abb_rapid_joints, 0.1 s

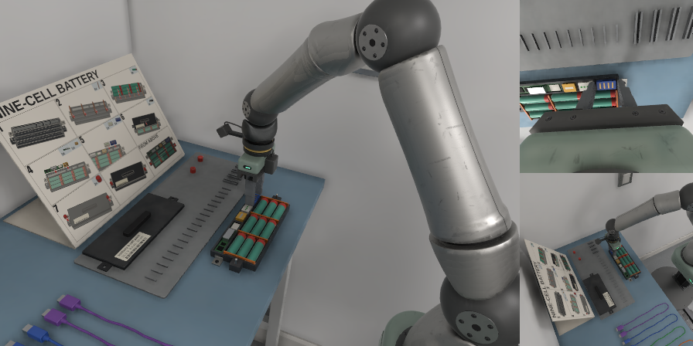R joints 18 30 -15 104 10 48 -38, 480 -251 833, 0 0 -100, 0 -100 0, 41. Torso joints 411. Camera 229 459 1379, 27 -80 -54, -93 -37 8
MoveAbsJ [17.9,30.0,-15.2,103.9,10.2,47.6,-38.3], vmax, fine, tool0;
g_MoveTo 40.8;
Set_torso [411.2];

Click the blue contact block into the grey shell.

MoveAbsJ [17.8,29.7,-15.3,103.7,10.1,48.0,-38.2], vmax, fine, tool0;
